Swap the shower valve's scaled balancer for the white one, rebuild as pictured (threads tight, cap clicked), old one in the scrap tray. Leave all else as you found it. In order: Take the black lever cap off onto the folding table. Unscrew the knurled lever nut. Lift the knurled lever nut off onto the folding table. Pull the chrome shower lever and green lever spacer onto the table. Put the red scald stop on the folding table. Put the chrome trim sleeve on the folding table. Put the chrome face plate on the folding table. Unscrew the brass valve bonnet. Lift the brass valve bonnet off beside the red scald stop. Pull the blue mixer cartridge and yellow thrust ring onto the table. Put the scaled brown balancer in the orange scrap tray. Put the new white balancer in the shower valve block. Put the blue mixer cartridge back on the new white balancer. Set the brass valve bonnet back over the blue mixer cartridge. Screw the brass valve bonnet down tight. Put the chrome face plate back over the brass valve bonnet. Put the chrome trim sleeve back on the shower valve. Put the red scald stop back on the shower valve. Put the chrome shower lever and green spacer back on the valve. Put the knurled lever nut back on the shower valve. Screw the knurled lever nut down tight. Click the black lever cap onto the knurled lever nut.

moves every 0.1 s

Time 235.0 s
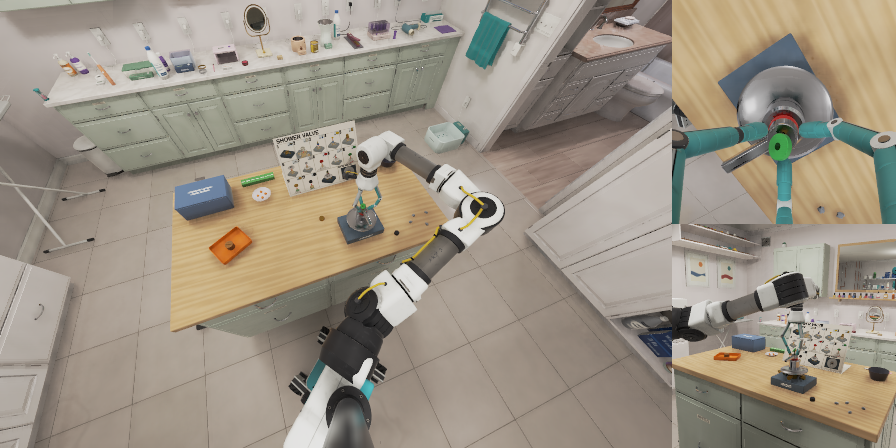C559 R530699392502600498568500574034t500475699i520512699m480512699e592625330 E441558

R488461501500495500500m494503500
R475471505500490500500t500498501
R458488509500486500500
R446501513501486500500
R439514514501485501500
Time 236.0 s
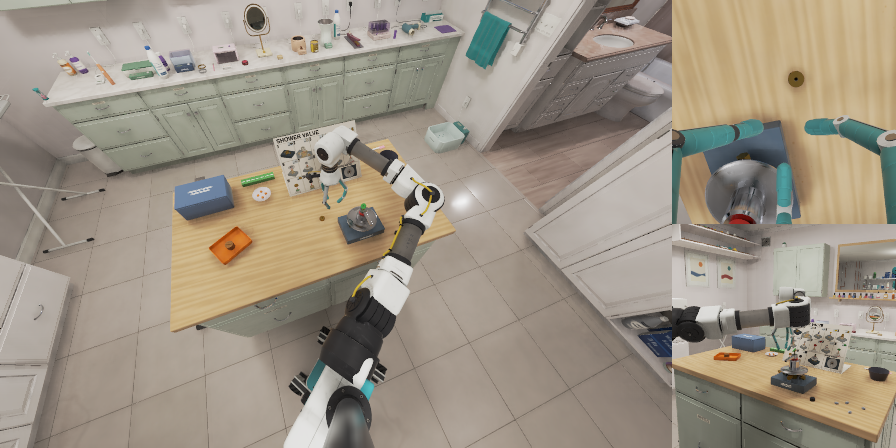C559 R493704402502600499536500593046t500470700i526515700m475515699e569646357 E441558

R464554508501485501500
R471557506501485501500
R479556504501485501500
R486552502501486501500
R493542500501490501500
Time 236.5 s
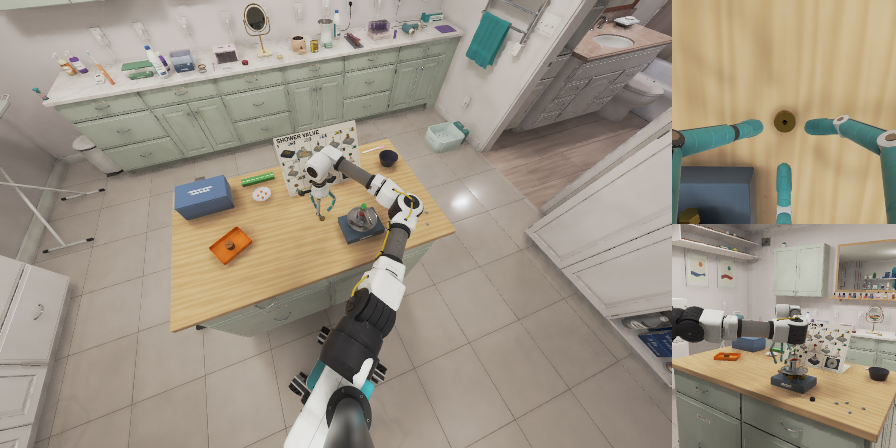C559 R483727404501600500516500599046t500470700i526515700m475515699e561665362 E441558

R497531499
R499517499
hold
hold
hold
hold
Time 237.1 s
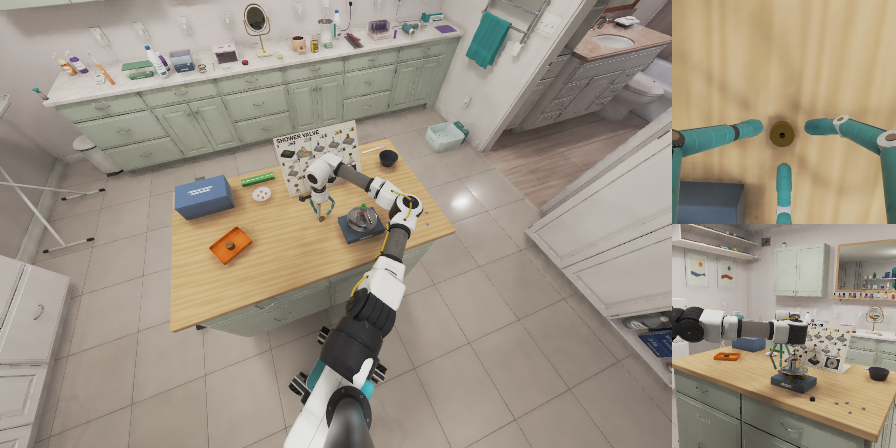C559 R482734405500600500513500599046t500470700i526515700m475515699e561666362 E441558

R501505497t500503500i498499500m502499501
R501511497t500506500i496497500m503498501
R502514497m504498500
R501511498t500506500i496498500m505497500
R501506499t500506500i496498500m505497500
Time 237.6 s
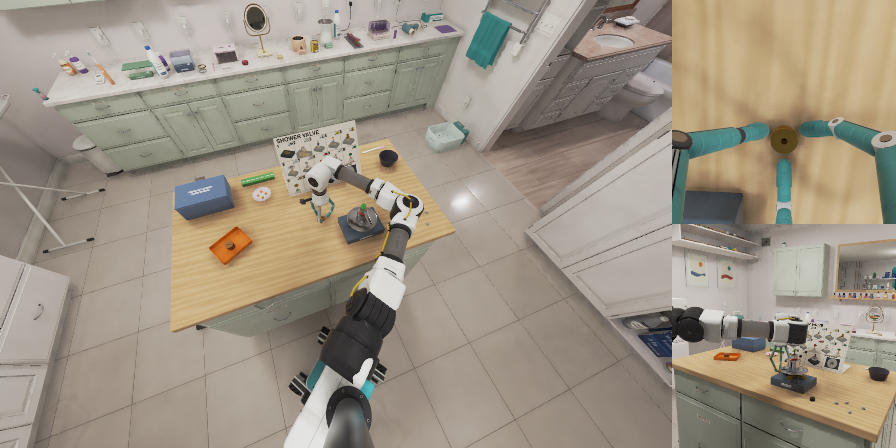C559 R483738404500600500513500599034t500478700i521512699m479512700e562665362 E441558

Rt500506500i496498500m504497500
Rt500506500i496498500m505497500
Rt500506500i496498500m505497500
Rt500501500i496497500m505497500
Rt500504498i494496498m506497498
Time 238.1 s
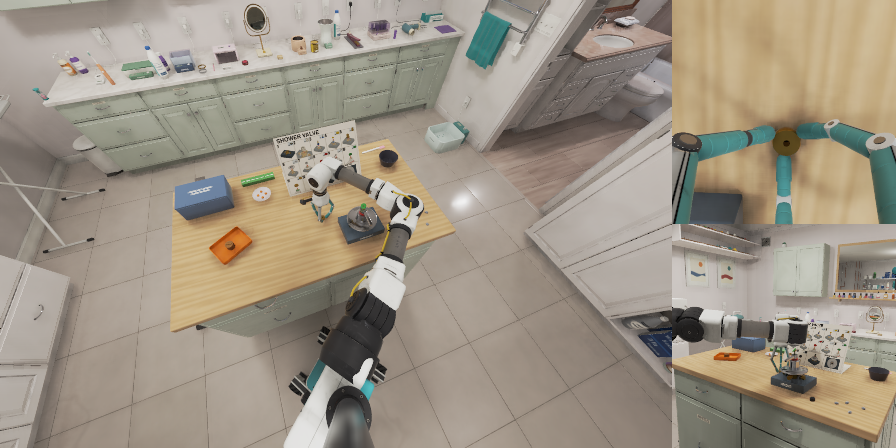C559 R483739405500600500513500599025t500483700i518510700m483509700e562665362 E441558

Rt500511495i486492494m514492494
Rt500518493i478488491m522488490
R500496498t500518493i477487490m523487490
R500490498500499500500t500517495
R501477498500495500500t500516495i476487491
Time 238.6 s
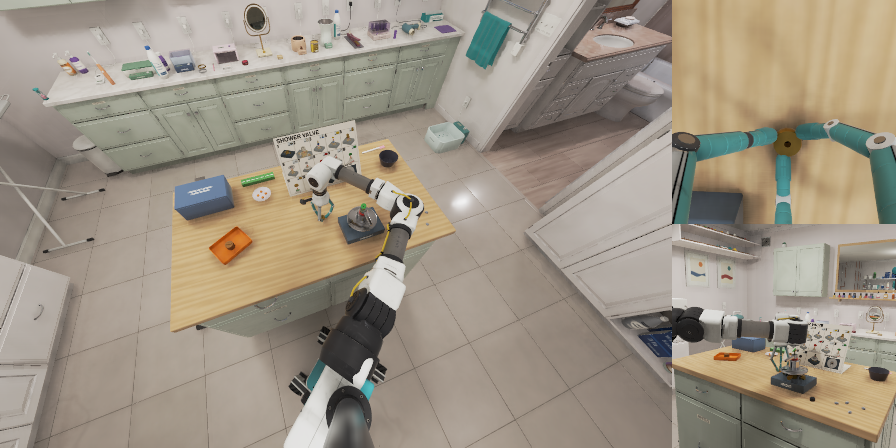C559 R483737404500600500513500599022t500486698i517510699m484508699e562665362 E441558

R502462498500490500500t500515495
R506447497500487500500i477487491m524489491
R511437495500485500500
R519433493500485500500
R526433491500484500500
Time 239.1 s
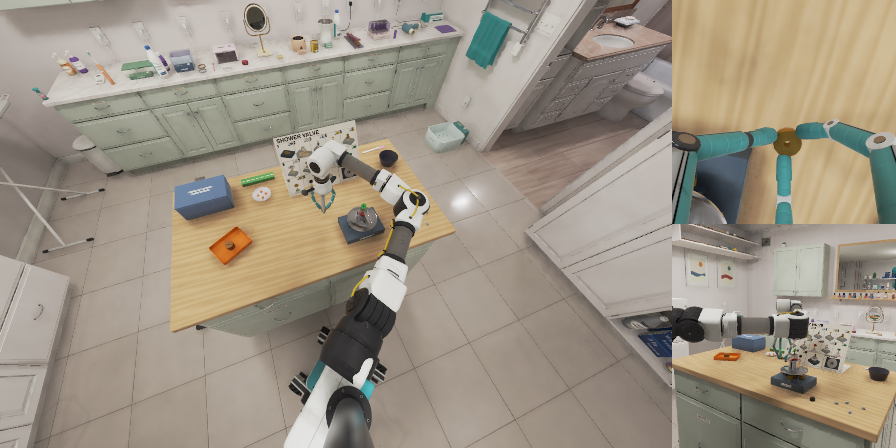C559 R487715403500600500493500600022t500486698i518509699m485509699e564658361 E441558

R534436489500485500500e527438480
R541441487500485500500t500515495i476489490m523488490e531437473
R548448485500485500500
R554456483500485500500
R560465482499485500500
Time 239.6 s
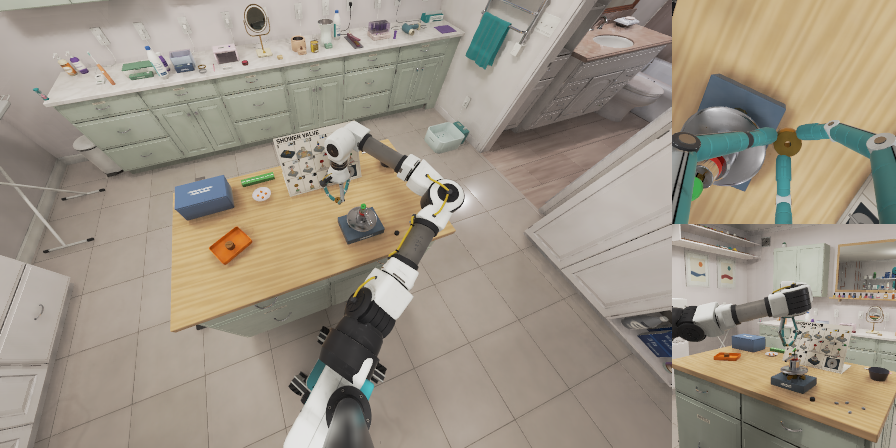C559 R505694398500600501472499596022t500486698i517510699m484509699e577633349 E441558

R563474482499485500500m524489490
R562485482499485500500
R556495483500486500500
R542505487500490499500
R527510491m525490490
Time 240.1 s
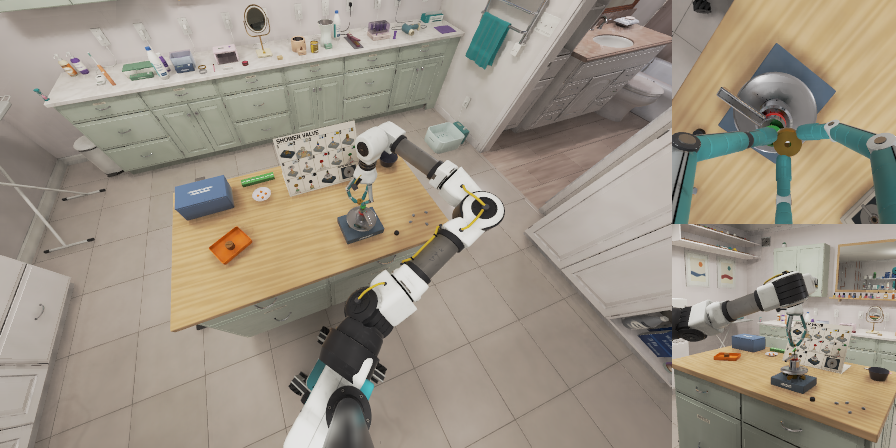C559 R527690392499600501454499589022t500486698i517510699m484509699e591625331 E441558

R514509495499498499500
hold
hold
R500499499
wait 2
Rt500514496i475489490m523488490
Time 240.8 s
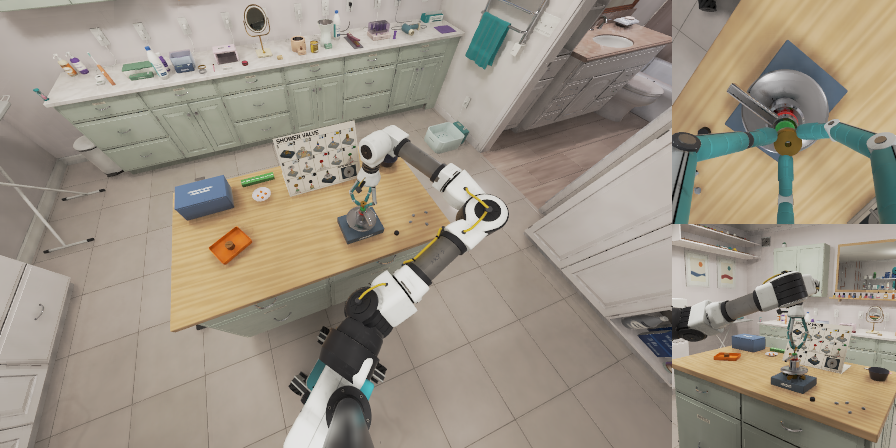C559 R530692391500600500453500588022t500486698i518510699m485510699e593625328 E441558

hold
R499499499
hold
hold
hold
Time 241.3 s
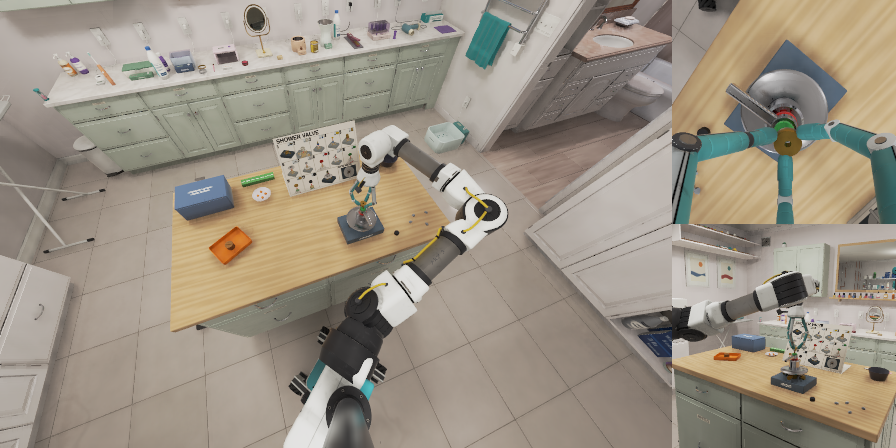C559 R529692392500600500453500588022t500486699i517511699m485510699e593625329 E441558

hold
R500498498501500500500
R501499496502500500500
R502500496503500500500
R502501496
R501501497i474489490
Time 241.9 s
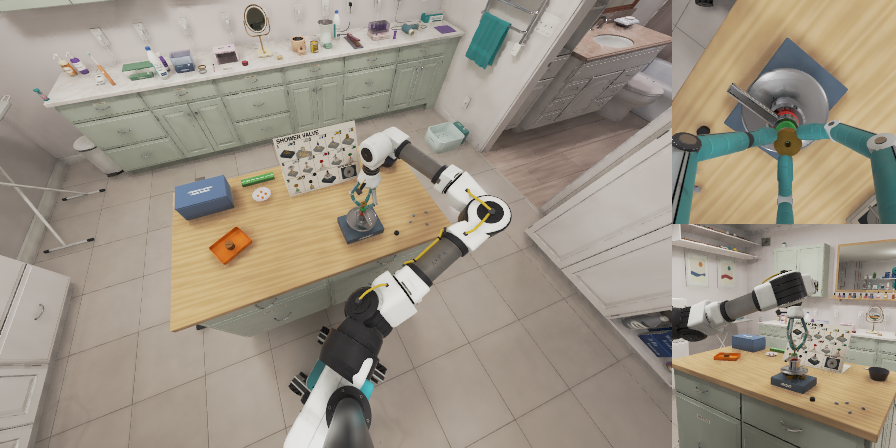C559 R530693391500600502453498588022t500486699i517511699m485510699e594625327 E441558

R500502498
R500502499
R500502499
R500503499
R500504499
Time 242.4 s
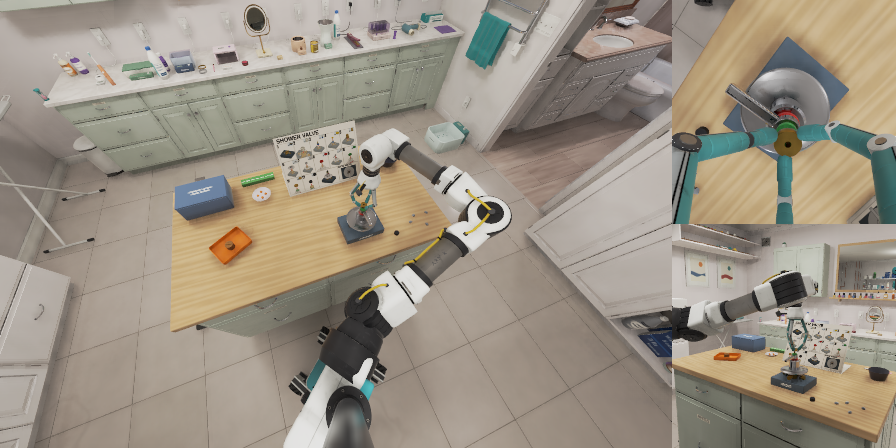C559 R530694391500600502453498588022t500486699i517511699m484510699e594625327 E441558

R500505498
R500506498
R499505498
R499503499
R499501499
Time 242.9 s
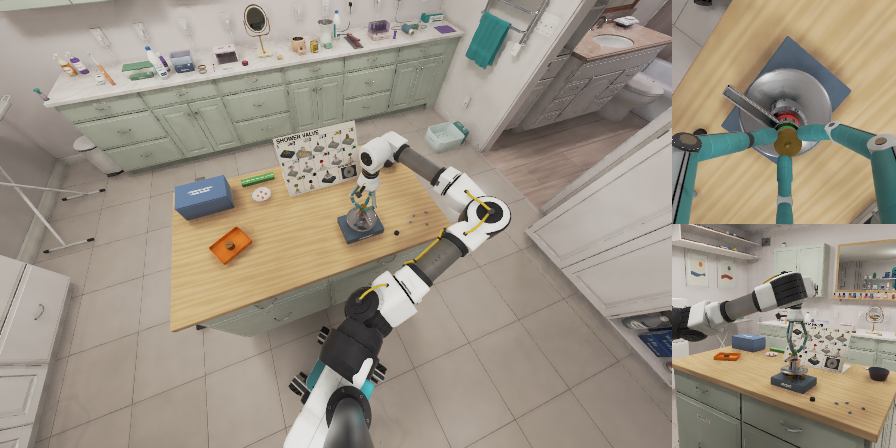C559 R530697391500600502453498588022t500486699i517511699m484510699e594625327 E441558

Rt501513496i475487490m525489490
hold
hold
R500499499499504500500
R500499499498510500500
R500499499498521500500
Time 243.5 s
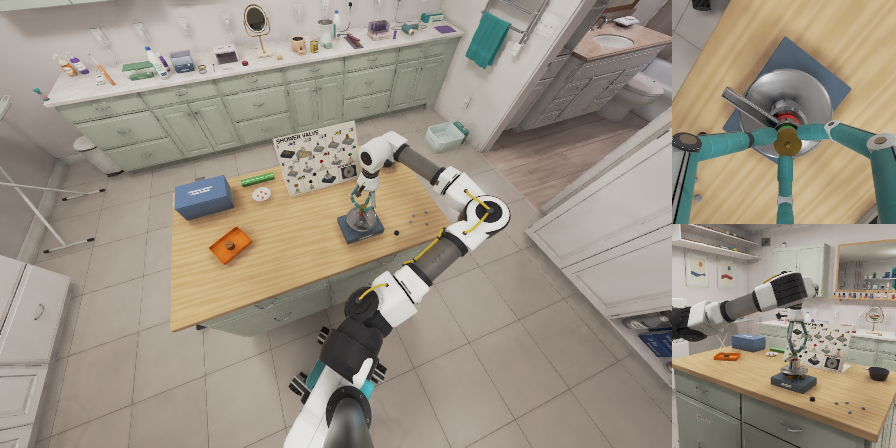C559 R530697391500600501459499591022t500486699i517511699m485510699e594625327 E441558

R499499499498532500500
R499499499499547501500
R499499499500558501500t501513496i473490490
R499499499500565500500
R499499498500567500500
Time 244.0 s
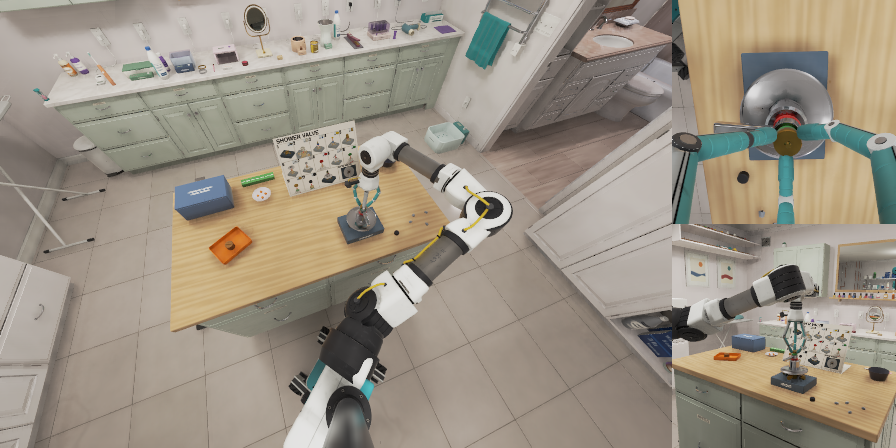C559 R529697391500600500530500595022t500486699i517511699m486511699e592620327 E441558

R499499499500568500500
R499499499500568500500
R499499500500569500500
R499499500500569500500
R499499500500569500500
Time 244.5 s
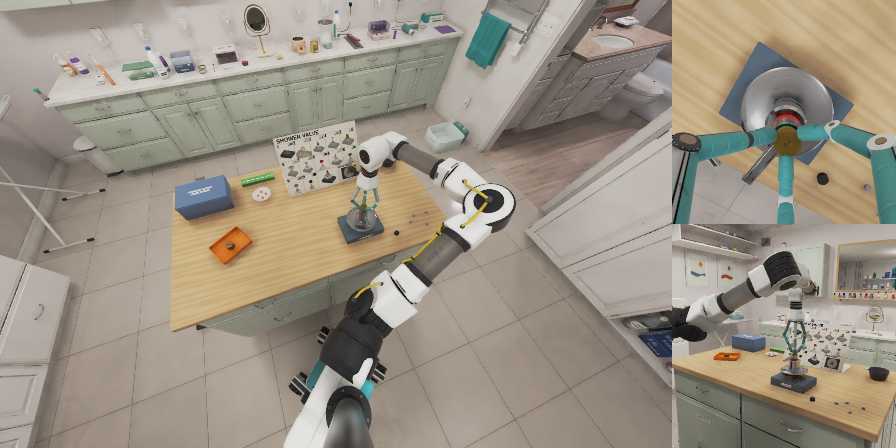C559 R529697391500600500596500528022t500486699i517511699m485511699e588611325 E441558

R500499500500569500500
R501499500500569500500t501513496m524487490
R501499499500568500500
R501499499500568500500
R501499499500568500500e489487498
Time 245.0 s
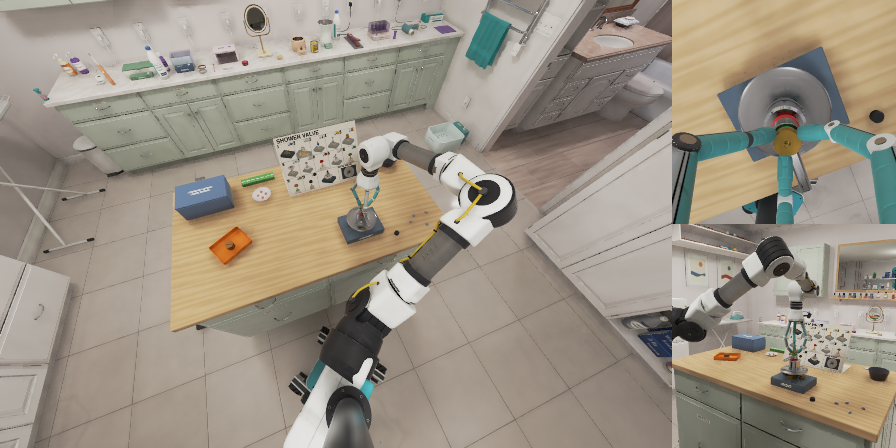C559 R529697392500600500577500436022t500485699i517511699m485510699e582600322 E441558

R501499499500569500500t501514495i473488489m524488490e496497501
R501500499500569500500e498500502
R502499499500569500500e500502503
R501499498500568500500t501514496i474488490e501503503
R501499498500568500500e500502502
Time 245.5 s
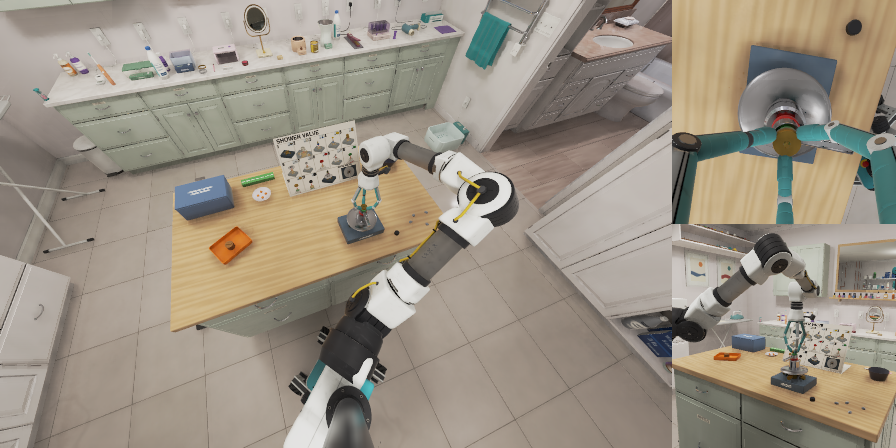C559 R530697392500600500499500400022t500485699i516511699m485510699e580598321 E441558

R501500498500568500500e500503503
R501499498500569500500e501503503
R501499497500569500500e501504503
R501499497500569500500e501504503
R501499497499569500500e500503503
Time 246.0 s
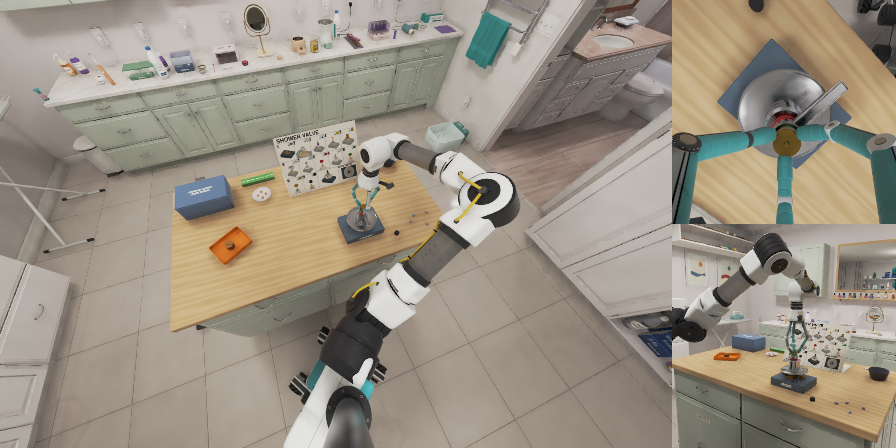C559 R530697392500600500411500454022t500485699i516511699m485510699e580598321 E441558

R501499497499569500500e500502503
R501500497500569500500e500502503
R500500497500568500500
R500499497500565500500
R500499498500547500500
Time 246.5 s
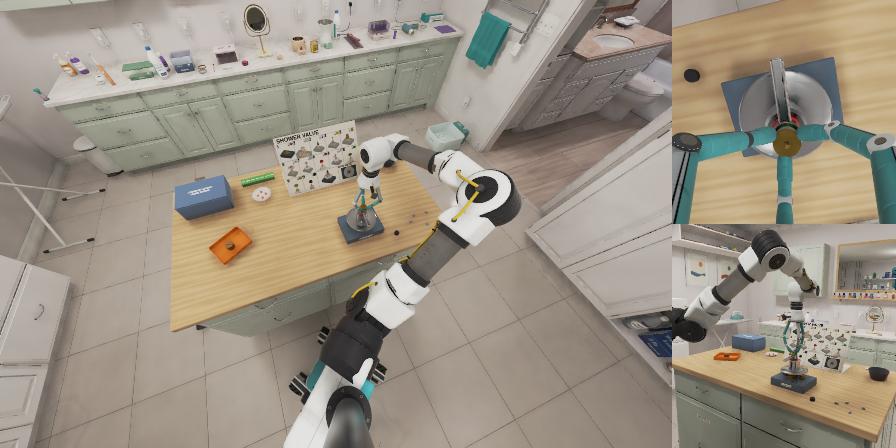C559 R530697391500600500412500547022t500485699i516511699m485510699e578595320 E441558

hold
hold
R500499499500502501500
Rt501514495i475487489m524488490
hold
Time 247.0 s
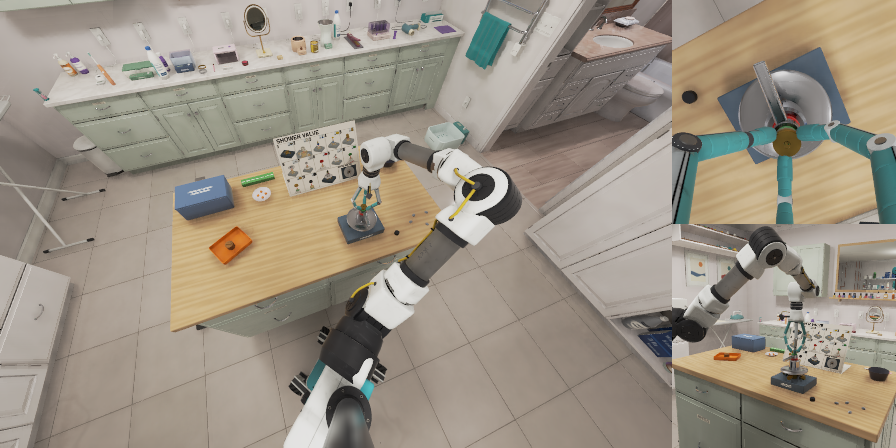C559 R530697391500600500419500559022t500485699i517511699m485510699e576593319 E441558

R500500499500498500500t500507498i487493496m512494496
R500500499500496500500t500500501i500501500m500500501
R500499499500482500500t500499500i501501500m499501500
R500499498500462500500t500499500i501501500m499501500e517522508
R500499498501443500500t500498499i501501500m499501499
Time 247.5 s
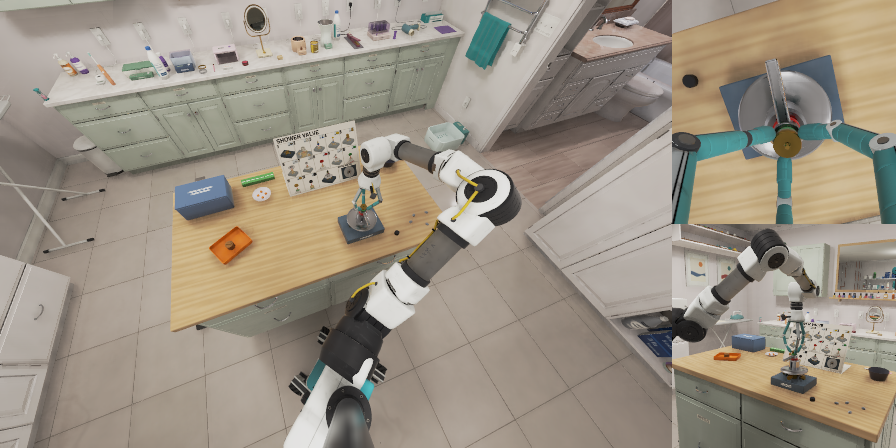C559 R530697391500600500410500544026t500484700i518512699m482511700e578595320 E441558

R499499499501433500500t500497500i502501500m499501500
R499499499501429500500t500497500m498502500
R499499499500428500500i501500500m499501500
R499499499500428499500i499499500
R500499499501428499500t500497500i499499500m501499500e515531512
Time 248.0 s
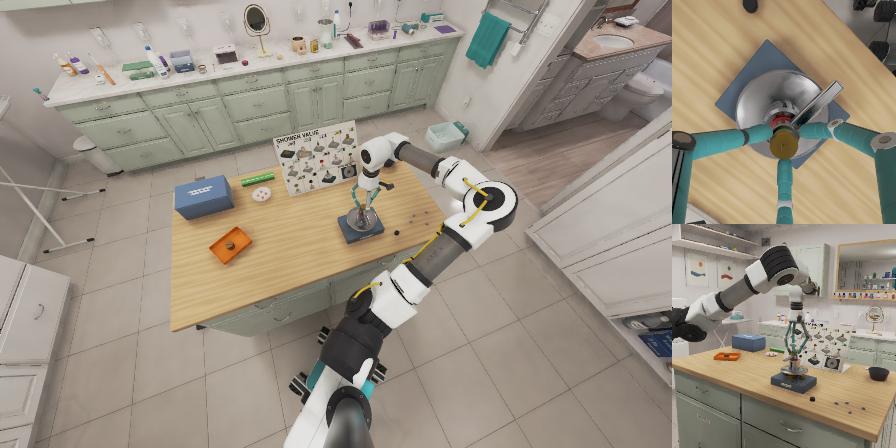C559 R530697391500600500420500440031t500480699i519512699m480512699e587607323 E441558

R499499499501429500500m500499500
R499499499501429500500i500499500
R500499499500429500500
R499498499500428499500i501500500
R499498499500428500500
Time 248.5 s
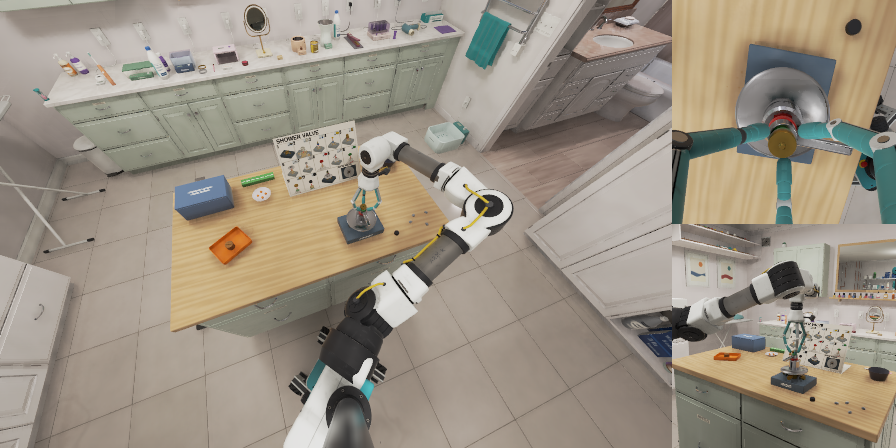C559 R530698392500600500510500400032t500478699i519512699m481511699e591618326 E441558

R499498499501428500500e506524508
R500499498501428500500
R500499498501428500500
R499499498500428500500
R499499499500428500500
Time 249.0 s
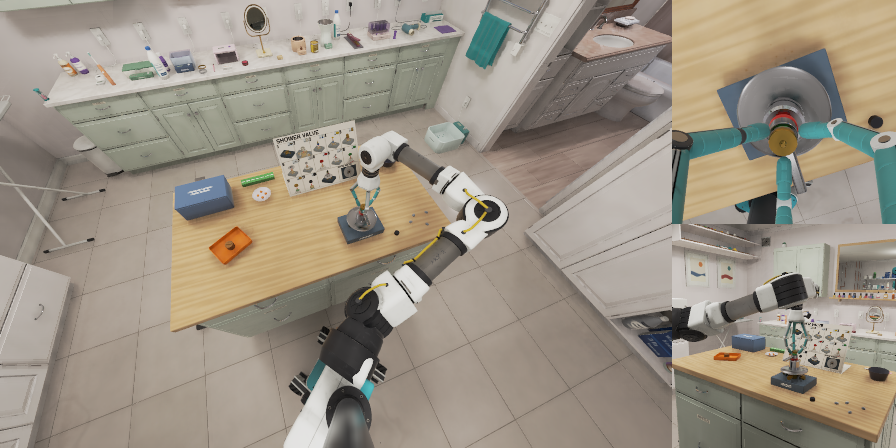C559 R529697392500600500591500458032t500478699i520512699m481511699e594626328 E441558

R499499499500428500500e502519508
R500499499501428500500
R499499499501428500500
R500499499501429500500
R499499499500429500500
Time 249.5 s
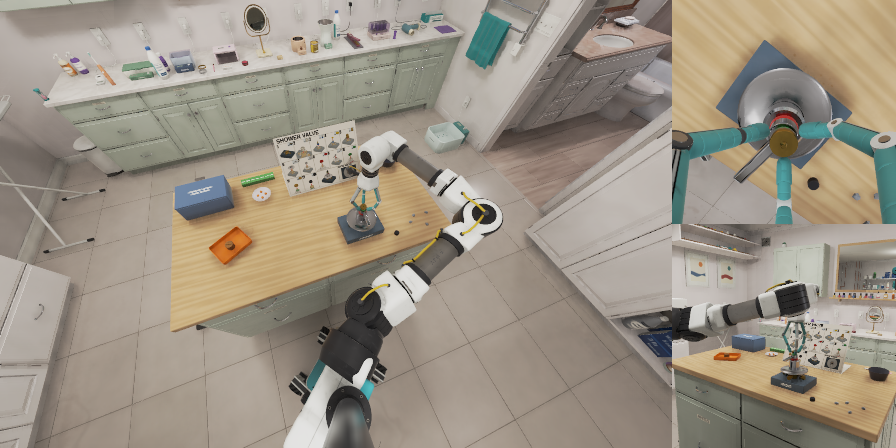C559 R529698392500600500583500556032t500478699i520512699m481511699e595632330 E441558

R499499499500428500500e500514506
R499499499500428500500
R500499499501428500500
R500498498501428500500
R499498499501428500500e500513505
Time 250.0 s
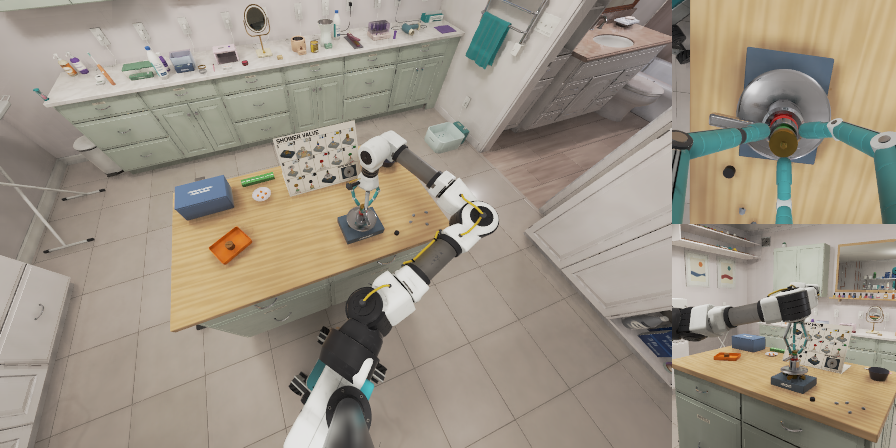C559 R529698392499600500495500600032t500478699i520512699m481511699e595636332 E441558

R499499499500440500500
R499499499500462499500
hold
R500498498
hold
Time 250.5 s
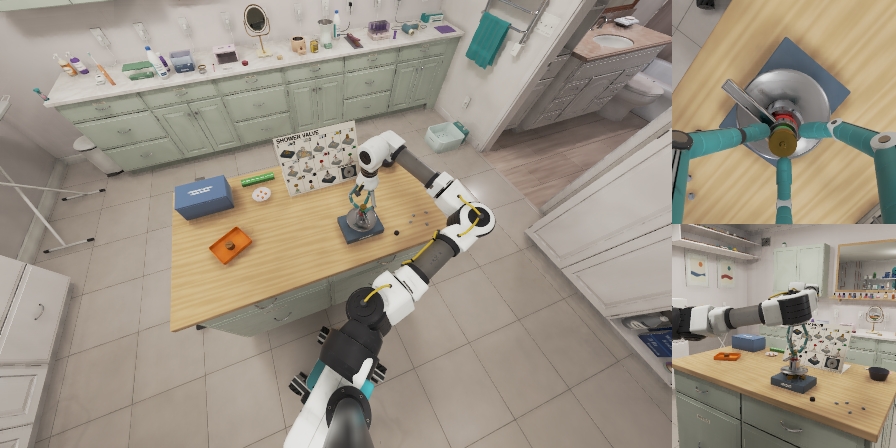C559 R529698392500600500453500588032t500478699i520512699m481511699e595639333 E441558

hold
R500499498500501500500t500503500i498499500m502499500
R501499498500502500500t500505500i496498500m504497500
hold
Rt500505500i496498500m504497500
Rt500499500i501500500m500500499
R499498499500501500500t500506498i493495498m508495497
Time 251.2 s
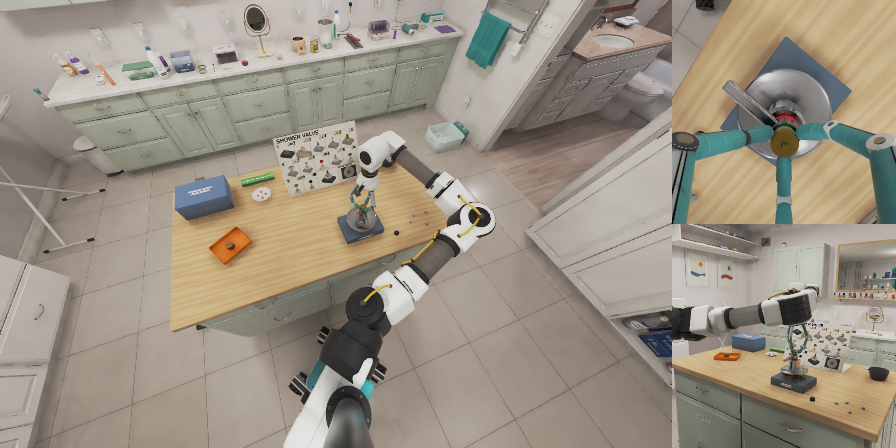C559 R529698392500600500454500589025t500481700i517510700m483510700e595639333 E441558

R499498499500506500500t500512495i485491494m516491494
R499498499500514500500t500518494i479488492m521488492
R500498498500532500500
R500498498500551500500t500516495m520488492
R500499498500564500500i479489492e500493497
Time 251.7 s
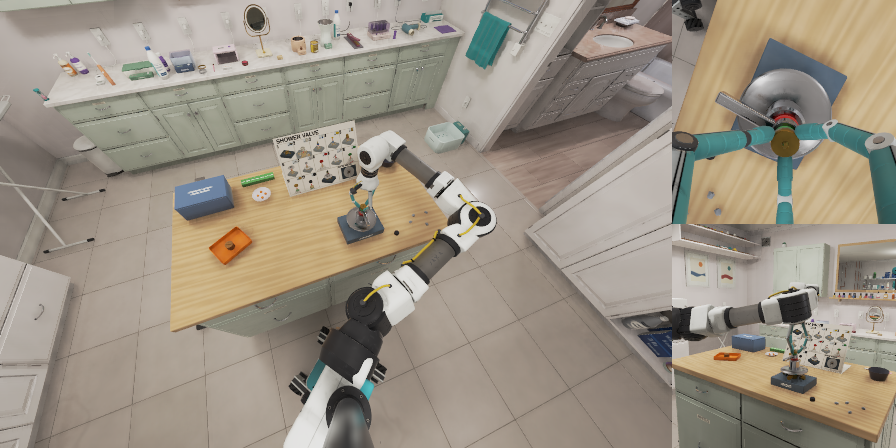C559 R529698392500600500483500599022t500483699i516509699m485510699e595637332 E441558

R500499499500569500500t500515495m519487492
R500499499500570500500
R500498499501571500500e499492498
R499498499501571500500
R500498498500571500500
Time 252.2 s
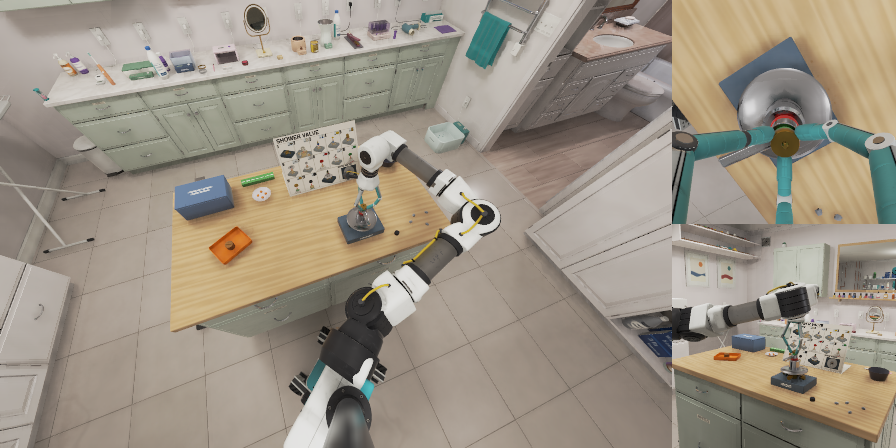C559 R529698392500600500574500568022t500483699i516509699m485509699e595633331 E441558

R500499499500571500500
R500499499500572500500e498489498
R500499499500572500500
R500499499500571500500i478490491
R500498498500571500500
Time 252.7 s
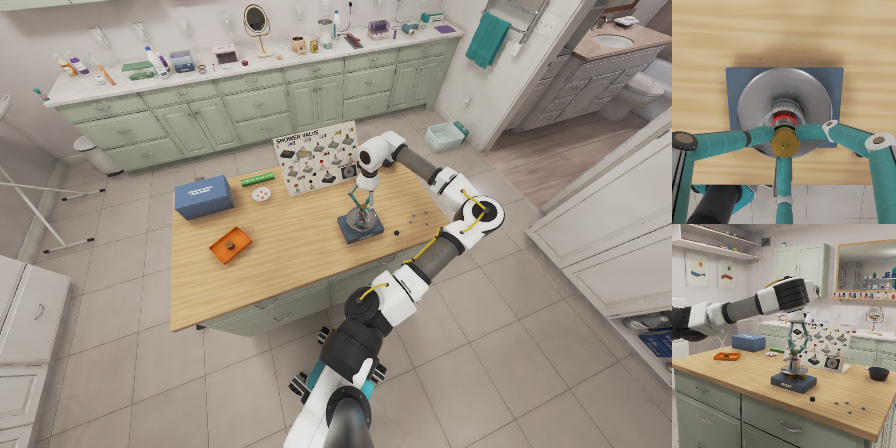C559 R529698392500600500598500482022t500483699i516509699m485509699e594628330 E441558

R500498498500571500500e497487496
R500499498500571500500
R500499499500571500500
R500499499500571500500
R499498499500571500500
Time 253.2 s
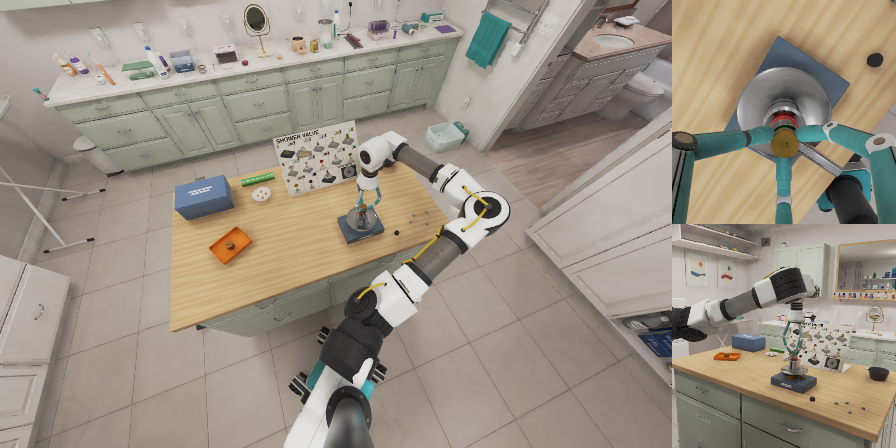C559 R529698392500600500527500404022t500483699i515510699m485509699e592621327 E441558

R500498498500571500500e493482496
R500498498500571500500
R500499499500571500500i480488492
R500499499500572500500
R500499499500572500500e488479497
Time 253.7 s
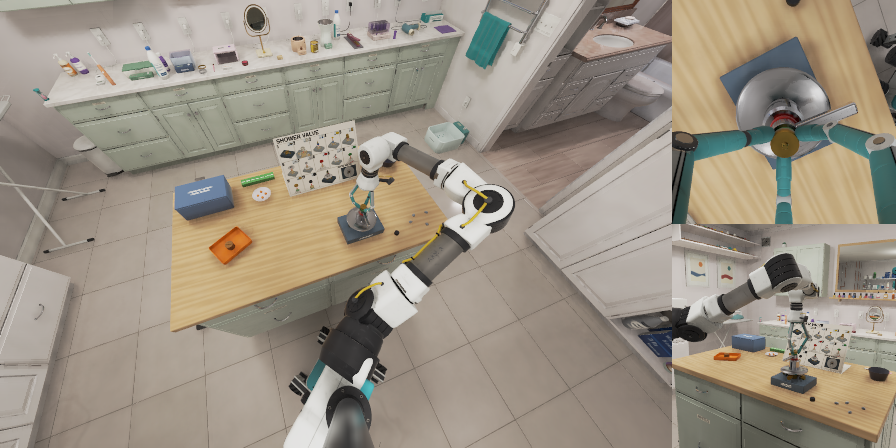C559 R529698392500600500432500427022t500483699i516509699m485509699e588611325 E441558

R500499498500571500500
R500498498500571500500
R500498498500571500500
R499498499500571500500
R500499499500567500500e480477497
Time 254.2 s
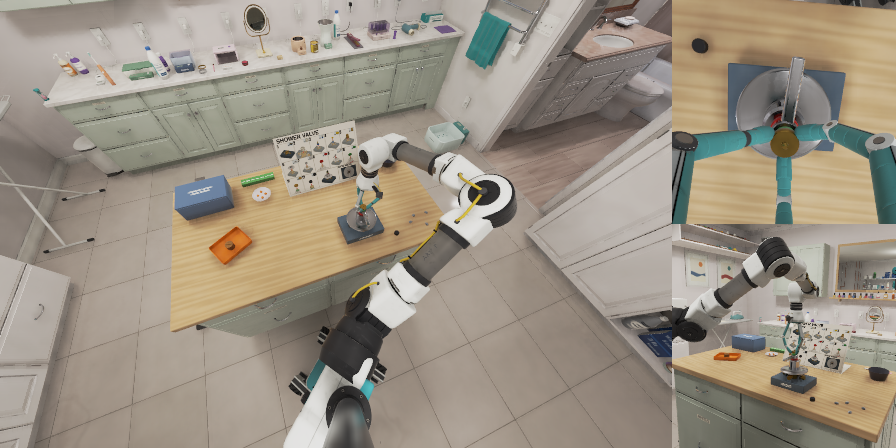C559 R529698392500600500402500520022t500483699i516509699m485509699e581600322 E441558

R500499499500548501500
R500499499500527501500
hold
hold
hold
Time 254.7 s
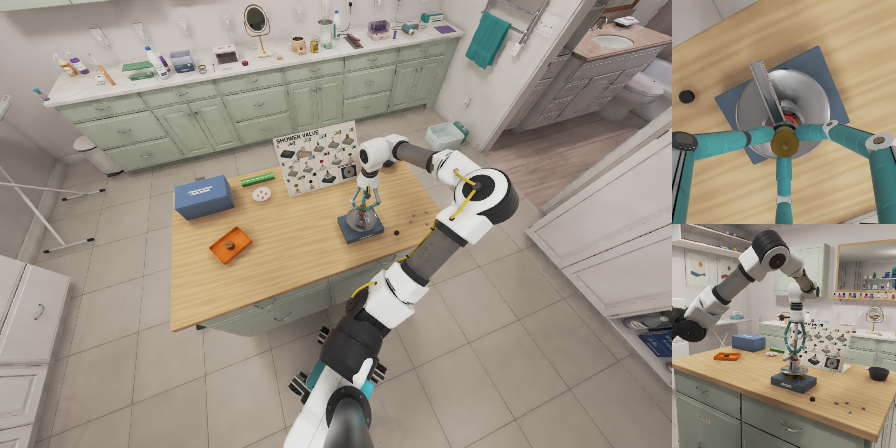C559 R529698392500600500419500559022t500483699i516509699m485509699e577595321 E441558

Ri479490492
R500498498500498500500t500508498i489495497m510494497
R500499498500495500500t500499500i500499500m500500501
R500499499501482500500i501500500m499500500
R500499499501462500500t500498500i502500500m499501500
R500499499501443500500t500499500i502501500m499501499
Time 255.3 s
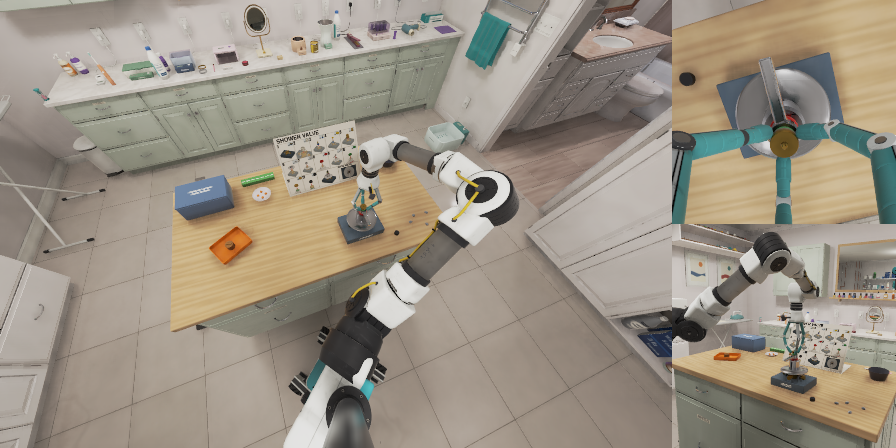C559 R530698392500600500407500537027t500480699i518510699m483510700e579597321 E441558

R500499498500433500500t500499500
R500499498500429500500e520534512
R499498498500429499500t500499500m499501500
R499498499501428499500
R500498499501428499500t500499500m499501500
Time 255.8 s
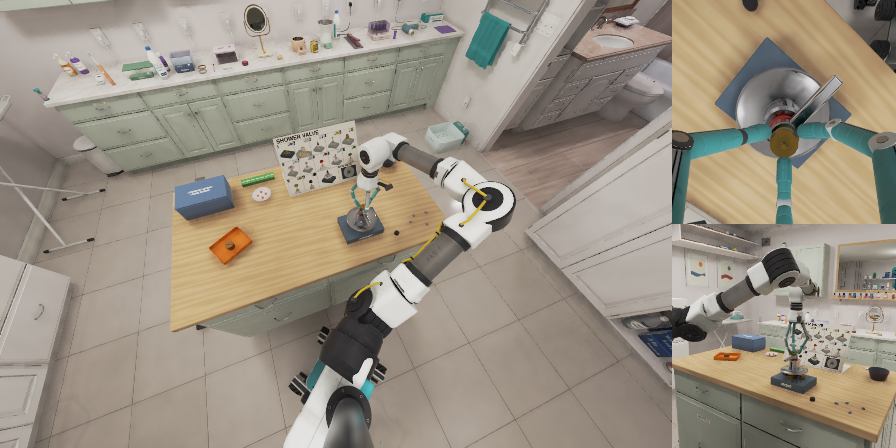C559 R529698392500600500420500440029t500479699i519511699m482511699e587609324 E441558

R500499499500428500500t500499500
R500499498500428500500t500499500i501501500m499500500e511529510
R500499498500429500500t500499500
R500499498501428500500
R500498499501428500500
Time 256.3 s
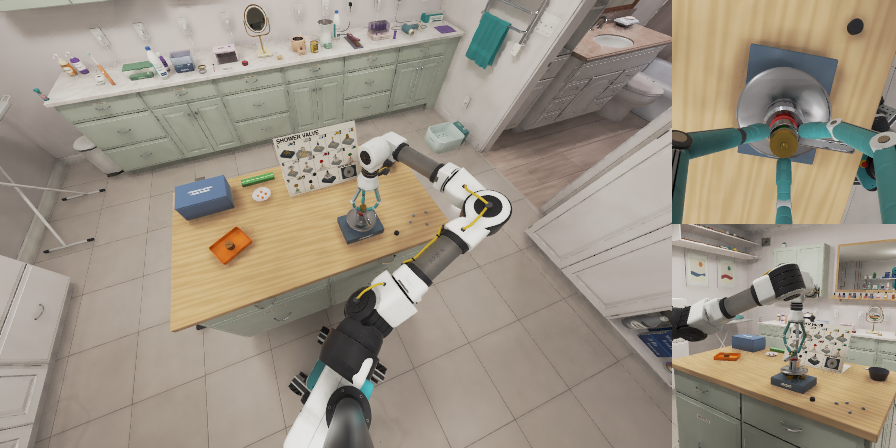C559 R529698392500600500510500400032t500478699i520512699m481511699e592619327 E441558

R499499498501428500500
R500499499501429499500e504522508
R500499498500429499500
R500499499500428500500
R500498499500428500500
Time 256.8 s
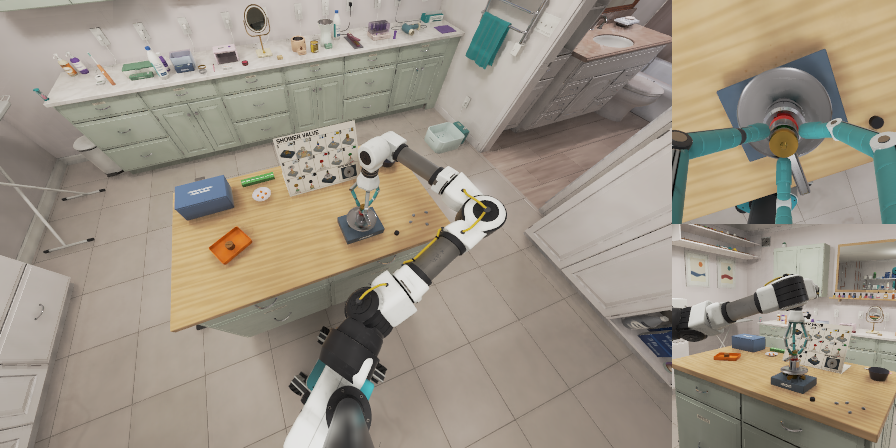C559 R529698392500600500590500457032t500478699i520512699m481511699e594627329 E441558

R500498499500428500500
R499498498501428500500
R499499498501428500500e502516505
R500499498501428500500
R500499499500428500500
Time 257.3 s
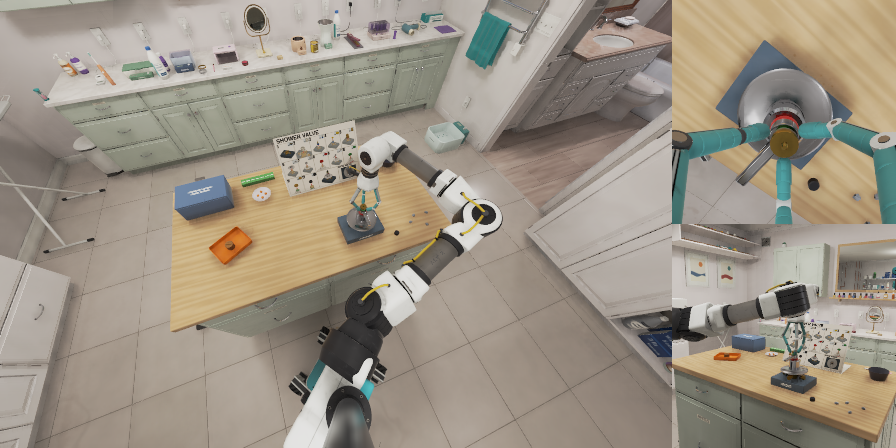C559 R529698392500600500583500556032t500478699i520512699m481511699e595633330 E441558

R500499499500428500500
R500499499500428500500e500513505
R500498498500428500500
R500498498500428500500
R499498499501429500500
